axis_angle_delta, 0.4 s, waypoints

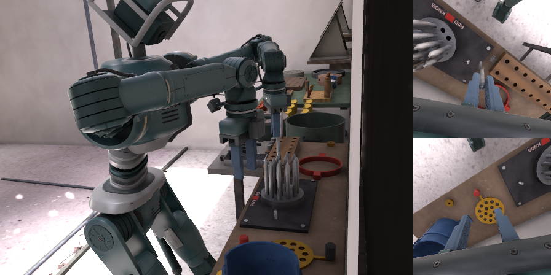R 374 -232 199, 1 0 -100, 30 95 0, 44. L 376 140 167, 0 2 -100, -38 92 1, 11. Base. Camera 585 -1039 540, -33 90 -30, 94 32 -8

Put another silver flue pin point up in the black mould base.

right position: 0.0 0.0 0.0; rotation: 0.94 -0.34 0.03 0.1
left position: -0.2 -9.0 -0.7; rotation: -0.95 -0.31 -0.07 0.6; gripper: 0.0
